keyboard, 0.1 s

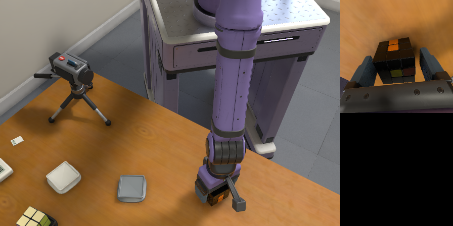R 126 795 420, 0 100 1, -86 0 -51, 82. Camera 1584, 0 76 65, 100 -1 0

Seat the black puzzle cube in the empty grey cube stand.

-
